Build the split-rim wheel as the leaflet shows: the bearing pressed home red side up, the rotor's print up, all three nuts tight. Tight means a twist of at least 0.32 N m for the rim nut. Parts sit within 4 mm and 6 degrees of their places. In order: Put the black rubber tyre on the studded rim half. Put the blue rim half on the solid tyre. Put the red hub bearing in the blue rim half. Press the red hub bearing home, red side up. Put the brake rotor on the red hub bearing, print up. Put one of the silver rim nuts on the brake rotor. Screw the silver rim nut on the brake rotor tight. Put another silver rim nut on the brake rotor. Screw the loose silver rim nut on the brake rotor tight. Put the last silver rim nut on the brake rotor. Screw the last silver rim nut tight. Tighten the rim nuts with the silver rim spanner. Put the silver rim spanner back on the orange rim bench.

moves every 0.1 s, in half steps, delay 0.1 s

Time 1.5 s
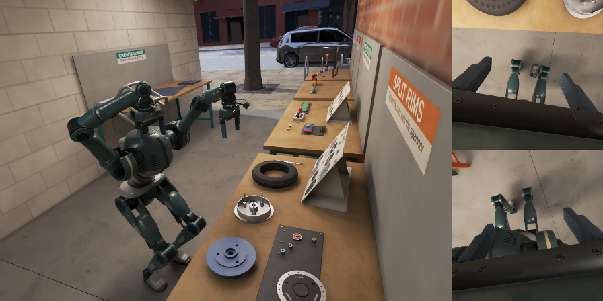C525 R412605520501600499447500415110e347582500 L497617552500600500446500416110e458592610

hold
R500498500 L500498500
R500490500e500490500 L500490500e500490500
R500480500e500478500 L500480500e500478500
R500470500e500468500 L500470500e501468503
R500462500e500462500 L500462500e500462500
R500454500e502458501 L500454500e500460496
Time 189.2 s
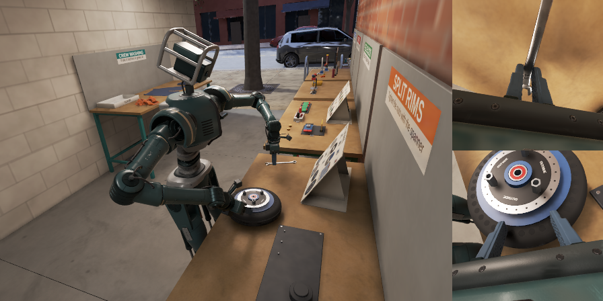C525 R506673474544570557580499439070e420602415 L552671568503600498503498400014e542603642

L443466396500460500500
L443468396500460500500
L444468394499460502500
L444470394499460502500
L446474395498460499500
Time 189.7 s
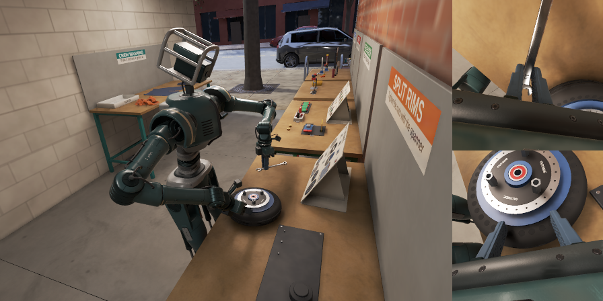C525 R506673474544570556580499439070e420602415 L536662540502600498539497408014e554609614

L443482396498462499500
L443490396500462500500
L446500400500462500500
L451508408498466499500
L466514434498474499500
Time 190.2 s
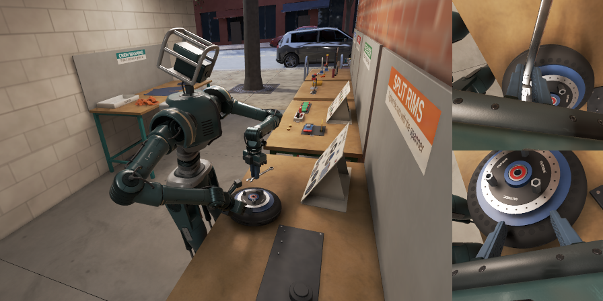C525 R506673474544570556580499439070e420602415 L520661513501600497568497427014e553614582

L478516460500484500500
L491510481499492502500
hold
hold
hold
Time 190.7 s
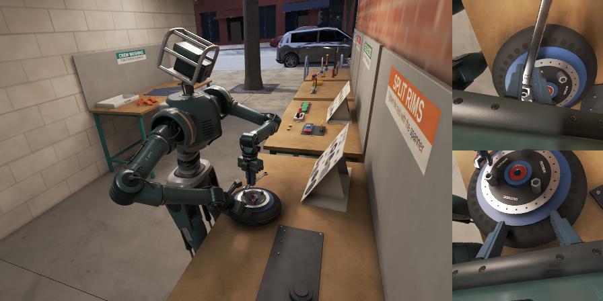C525 R506673474544570556580499439070e420602415 L517663508501600497574497432014e551616576

L500506500
L500510500
L500516500
L499518497501498498500
L497516492
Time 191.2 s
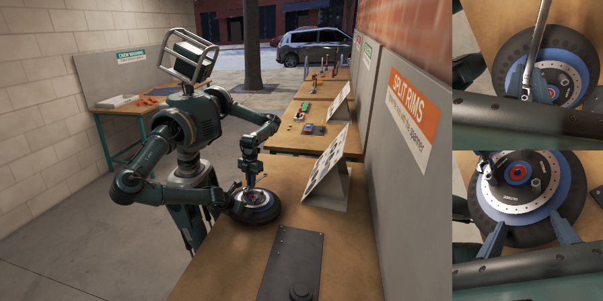C525 R506673474544570556580499439070e420602415 L517666508501600497574497433014e550617576

L495508487500500500500
L494504484
L494500484
L495500487
L498500490
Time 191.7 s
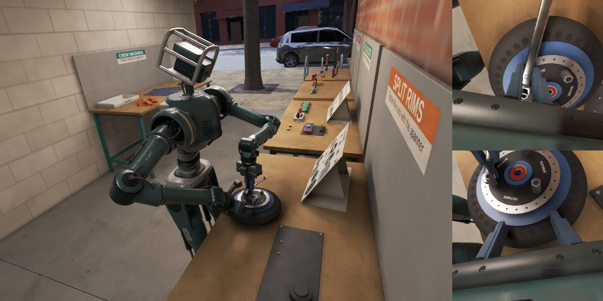C525 R506673474544570556580499439070e420602415 L515667504501600497574497433014e549618573

L501500494500504500500
L504500495500510500500
L505500493500518500500
L508500492500526500500
L509500491500532500500
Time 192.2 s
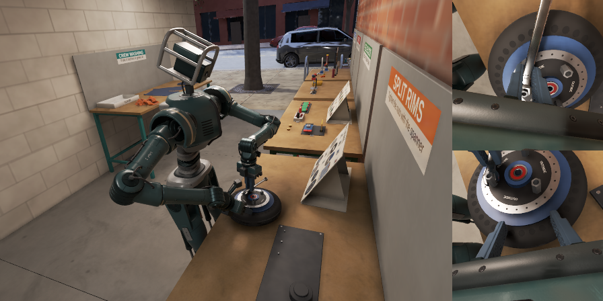C525 R506673474544570556580499439070e420602415 L516667503501600497565497424014e549617572

L509500489500534500500
L509500489498534499500
L507500488498532499500
L507500490498524499500
L506500492498518499500
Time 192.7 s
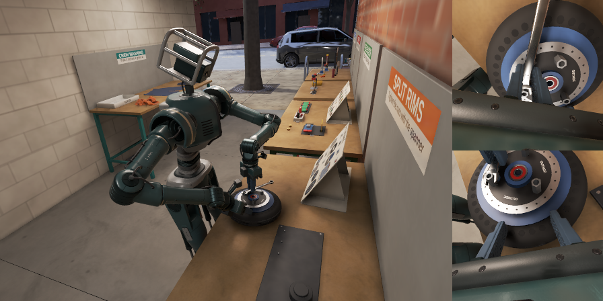C525 R506673474544570556580499439070e420602415 L517667501500600497543497410014e549615570

hold
hold
L502500496500502500500
L501500498500496500500
L504500502498492499500
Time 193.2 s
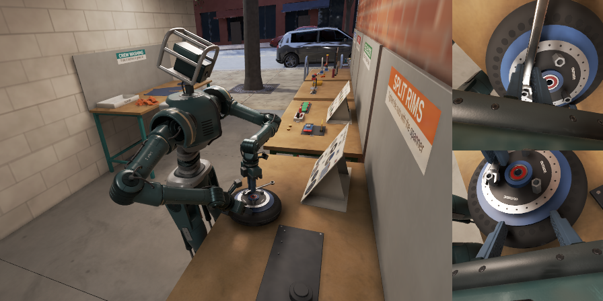C525 R506673474544570556580499439070e420602415 L517667501501600497542497409014e549614570

L506500507498488499500
L511498514500490500500
L515496515
L514490508500502500500
L512484497501508498500
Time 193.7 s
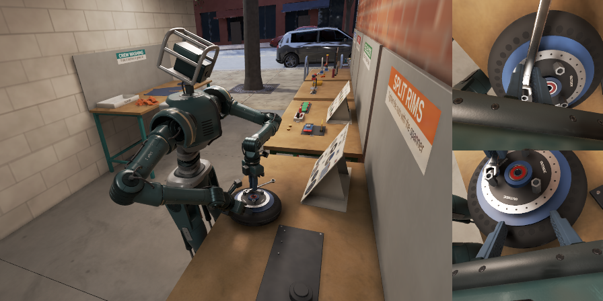C525 R506673474544570556580499439070e420602415 L520666504501600496547496412014e551614574

L515482472503530499500
L521484443502554501500
L524492421500574500500
L528498407500586500500
L529500404500590500500
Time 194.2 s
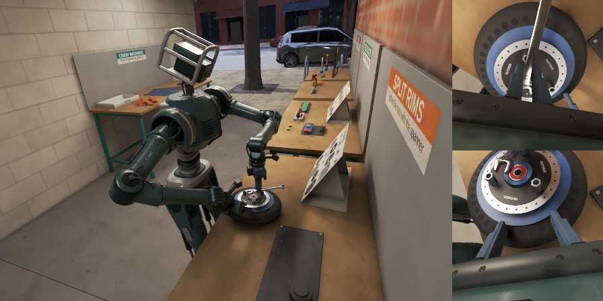C525 R506673474544570556580499439070e420602415 L525663488501600498495498400014e548607561

L530500408498586499500
L523500429498566499500
L514500454498544499500
L508500477498522499500
hold
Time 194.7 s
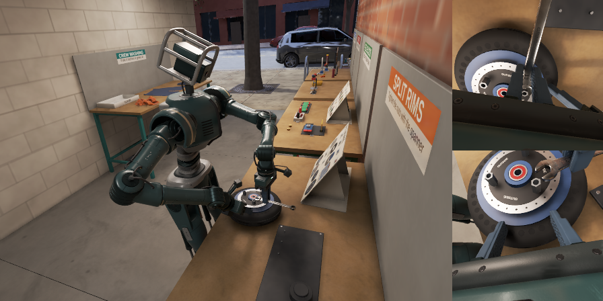C525 R506673474544570556580499439070e420602415 L530662472500600497446498416014e540604548

hold
hold
L502504501
L503506499
L504512500502498501500
L504518502
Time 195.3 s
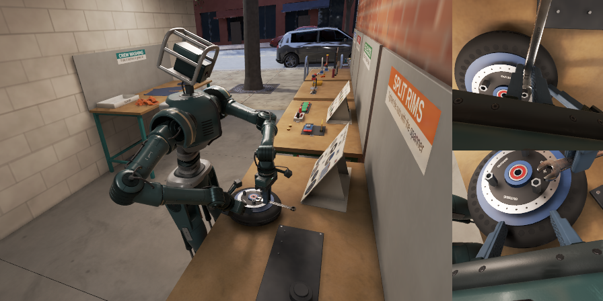C525 R506673474544570556580499439070e420602415 L530663473501600497446498416014e540604548

L497520503
L492516503
L486508502
L483504503
L480502506
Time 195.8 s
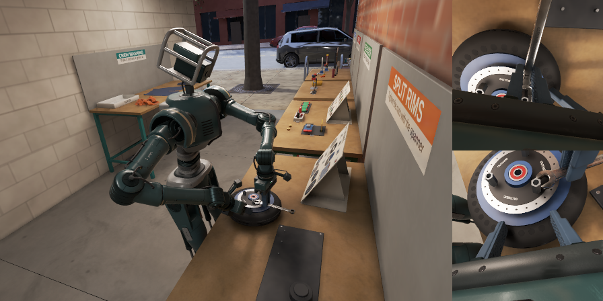C525 R506673474544570556580499439070e420602415 L529667473500600497447498415014e540606549

L488500503
L496500500500504500500
L497500497500512500500
L496500494500520500500
L495500491500526500500
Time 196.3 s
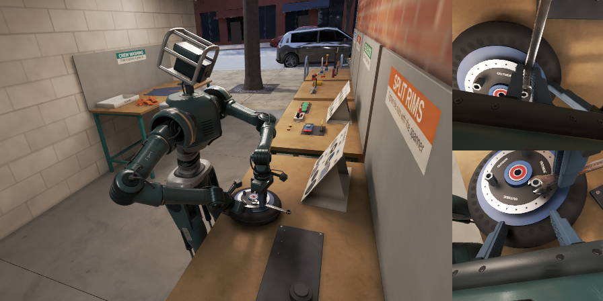C525 R506673474544570556580499439070e420602415 L526667474500600497442498419014e540606548

L493500490500532500500
L493500490500536500500
L491500490500536500500
L492500492500534500500
L494500493500526500500
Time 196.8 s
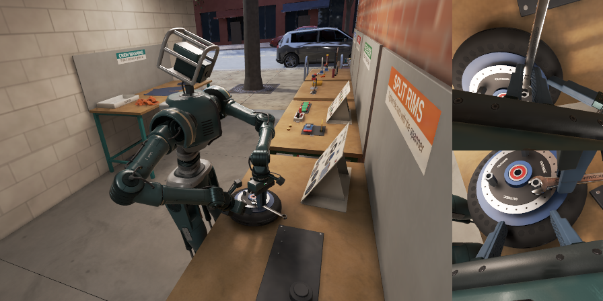C525 R506673474544570556580499439070e420602415 L524667472500600497422499438014e538605546

L495500496500518500500
L497500497500512500500
hold
hold
L498500499500502500500
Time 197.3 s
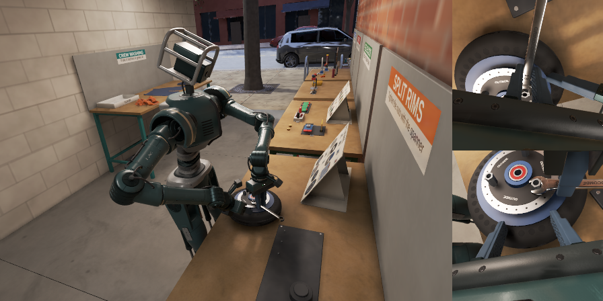C525 R506673474544570556580499439070e420602415 L524667471501600498417499444015e537605545

L500500500500498500500
L503500499500490500500
L507500499500486500500
L516500494500488500500
L519500491500492500500
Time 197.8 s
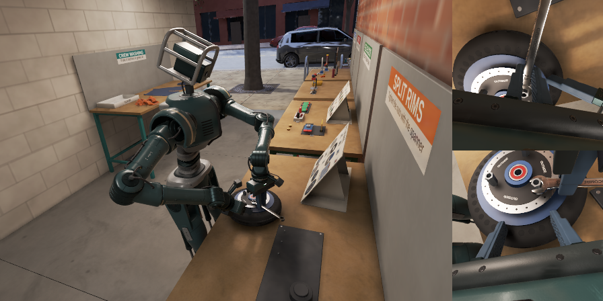C525 R506673474544570556580499439070e420602415 L525667471501600498422499438014e537605545

L519492491
L519484497500494500500
L529480524500482500500
L538484552500466500500
L553490578500450500500
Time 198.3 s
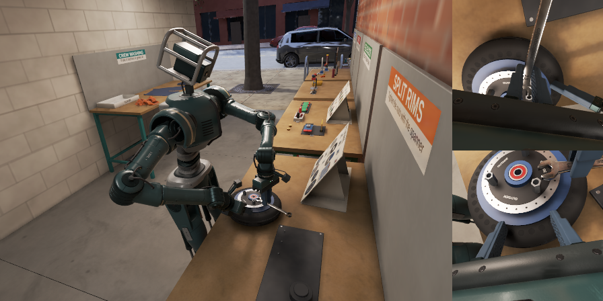C525 R506673474544570557580499439070e420602415 L532663475501600497432499427014e542603550

L559496589500442500500e554510591
L548500574499452502500
L531502549502468501500
L514500522502484501500
L506500507
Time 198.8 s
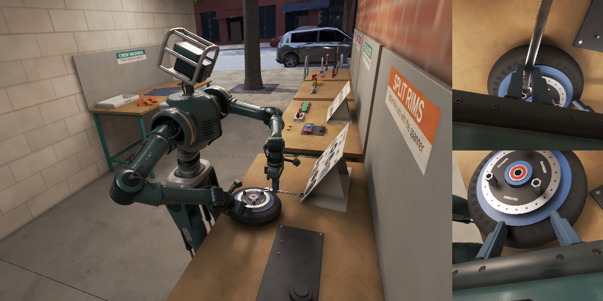C525 R506673474544570556580499439070e420602415 L543662491501600497463498407014e551605567

hold
hold
L501506498
L501510498
L498516499
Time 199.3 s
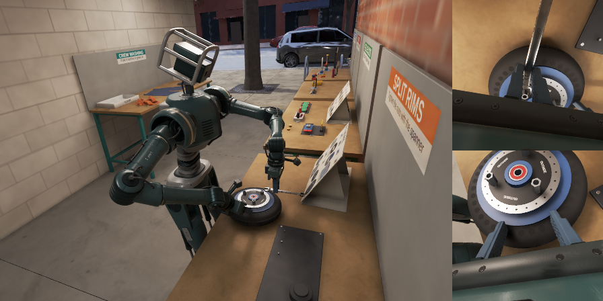C525 R506673474544570556580499439070e420602415 L543663491501600497463498407014e551605567

L496520500
L491516500
L487510501
L482504501
L482502501
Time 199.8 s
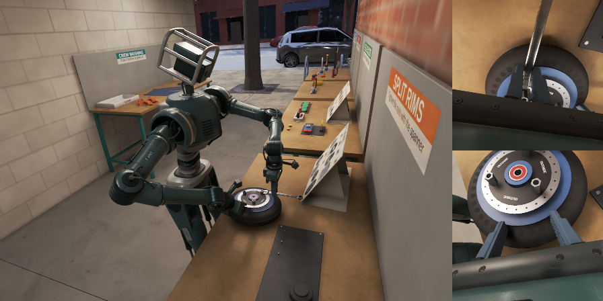C525 R506673474544570557580499439070e420602415 L540667492501600497463498407014e551607567

L488500501
L491500500
L496500498500506500500
L498500495500512500500
L497500492502522501500
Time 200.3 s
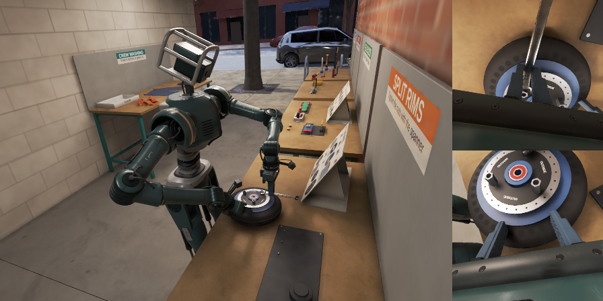C525 R506673474544570556580499439070e420602415 L538667492501600497459498409014e550607567

L496500489500530500500
L494500489500534500500
L494500489500536500500
L492500488500538500500
L491500490500536500500
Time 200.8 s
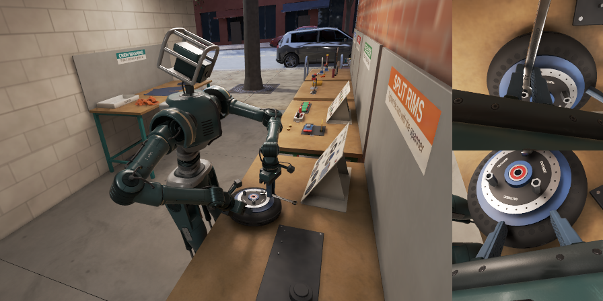C525 R506673474544570556580499439070e420602415 L536667489501600497435499424014e549606564

L492500492500528500500
L495500496500520500500
L497500497
hold
hold
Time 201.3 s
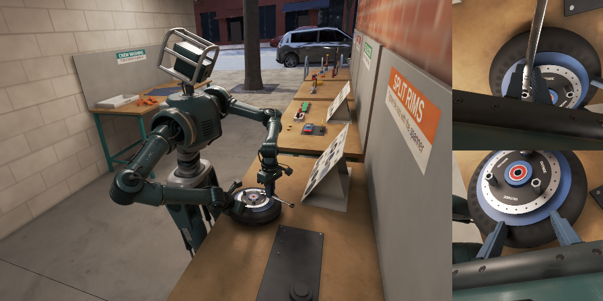C525 R506673474544570556580499439070e420602415 L536667488501600498427499432014e549605563

L496500498499504502500
L498500499499498502500
L503500499500492500500
L506500501500488500500
L514500498500488500500
L520500494500492500500
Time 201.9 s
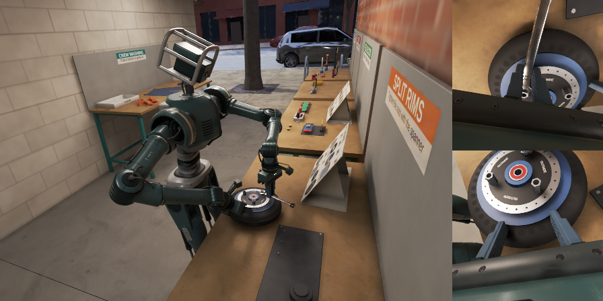C525 R505673474544570556580499439070e420602415 L537667488501600497432499427014e549605563

L519494491500496500500
R497512497 L518484495
R496506498 L515478511500498500500
R497498497497500503540 L514476532
R497478497497500503500 L519482565500496500500
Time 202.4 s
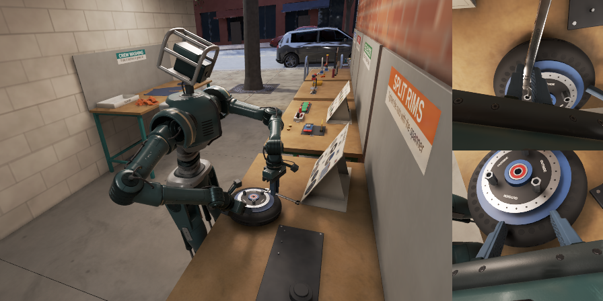C525 R505673474543571556580499439076e419602415 L541663490501600497433499425014e551603566

R496456489494500504500 L523492596500492500500
R488434477487500510500 L528498615500490500500
R479422462481500513500 L530500620502492501500
R473414451477500518500 L532504621502492501500
R471410448476500520500 L531510623502492501500
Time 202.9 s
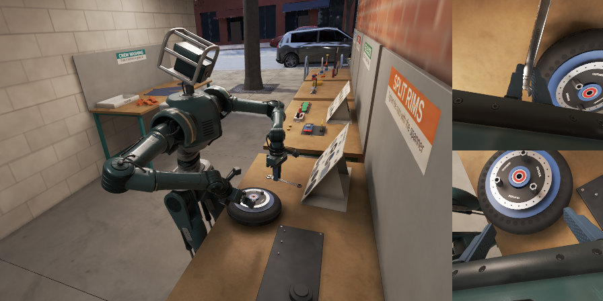C525 R501655466536581545579499439110e414588416 L549662519502600497439499421014e557601595

R471408448476500520500 L531516623502492501500
R472414450477498518500 L530522620500490500500
R479436462483498514500 L530528616500490500500
R487458475490500509500 L530530616502492501500
R495480487496500505500 L530532616502492501500
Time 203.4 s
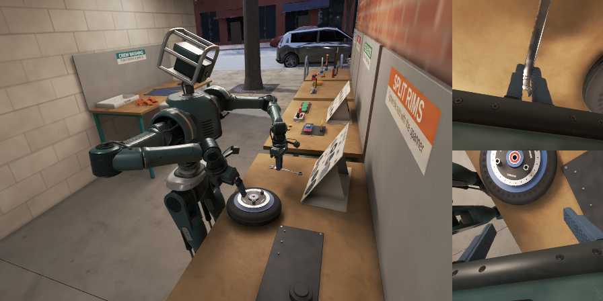C525 R495635455524592530579499439110e409580418 L558668552502600497446499416014e551601627

R498494495 L530532616500492500500
R500500500 L530530616500492500500
L530530616500492500500
L530530616501490498500
L529530613501490498500
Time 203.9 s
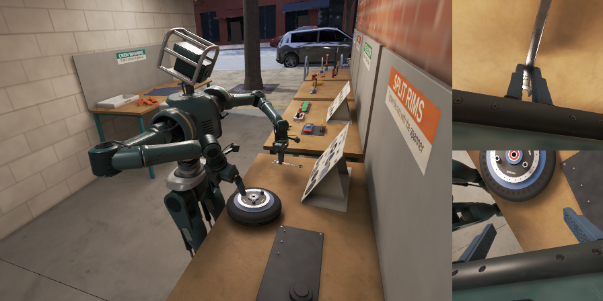C525 R494635454523593529579499439110e409580418 L567676583503600498453500412014e536599650

L526530604500492500500
L524530589500494500500
L515530559
L509530530
L502524510502498501500
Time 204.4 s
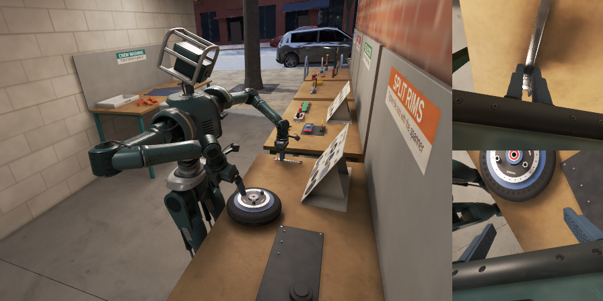C525 R495635454523593529579499439110e409580418 L572685603503600498457500410014e528598657

L501514503
L500506500
hold
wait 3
L498500499
hold
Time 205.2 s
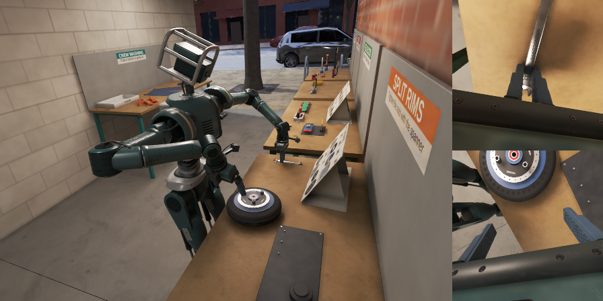C525 R495635454523593529579499439110e409580418 L572686603503600499457500410014e529599656

hold
L499502502500500500526
hold
L500500500
hold
hold
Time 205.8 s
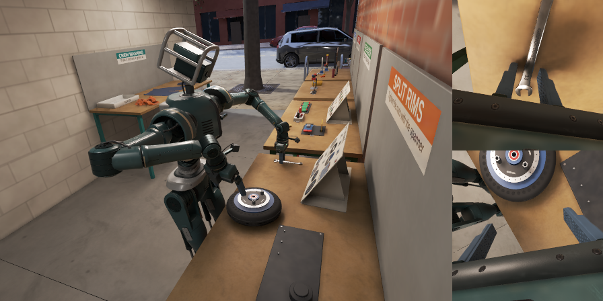C525 R495635454523593529579499439110e409580418 L572687603503600499457500410040e529599656

L500500500
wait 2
L500498500
L500490500
L500478500500500500540
L500456500
L500432500
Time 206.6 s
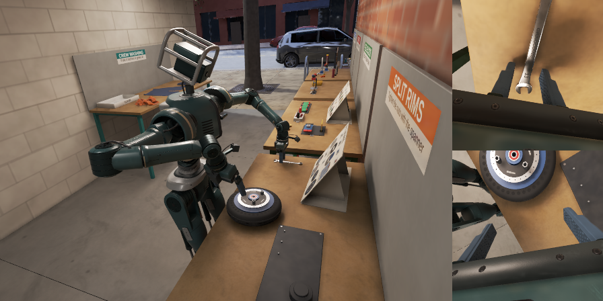C525 R495635454523593529579499439110e409580418 L572683603503600499457500410049e527597658

L500410500
L500402500
L500420500
L500448500
L500476500
